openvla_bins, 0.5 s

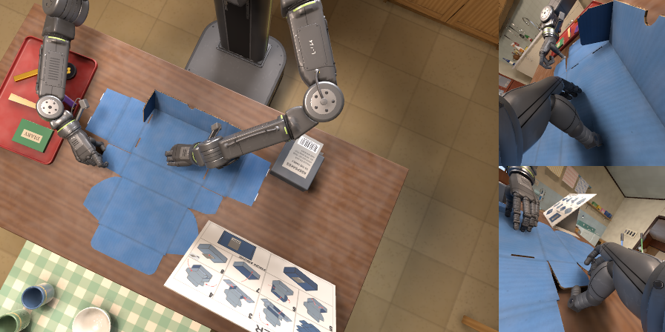R -432 -26 1042, 44 38 81, 36 76 -55, 28, tips 13 12 90, 13 68 91, 5 37 62, -8 34 55, -18 32 50. L -189 -35 1047, -3 14 99, 99 12 2, 81, tips 13 8 102, 18 -89 104, 3 -89 105, -11 -90 102, -24 -88 86. Base. Camera 1047, 1 -13 -99

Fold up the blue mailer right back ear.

138 129 102 124 137 127 84 128 128 128 128 128 128 128 128 128 128 128 128 128 128 128 128 128 128 128 128 128 255 128 128 128 128 128 128 128 127 129 128 128 128 128 128 128 128 128 128
